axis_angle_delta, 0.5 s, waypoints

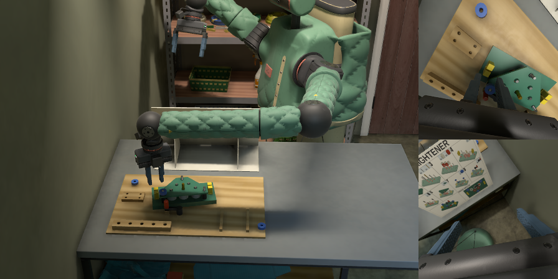R 550 -21 329, 33 27 -90, 64 -77 0, 110. L 874 414 99, 0 0 -100, -100 7 0, 29. Base. Camera 1322 1781 1140, -36 -77 -53, -90 44 -2

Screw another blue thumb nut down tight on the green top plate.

right position: -0.1 0.0 0.0; rotation: 0.83 0.56 0.03 0.5
left position: 1.2 -4.3 -1.4; rotation: 0.00 0.00 1.00 58.7; gripper: 3.9
base: 0.0 0.0 0.0
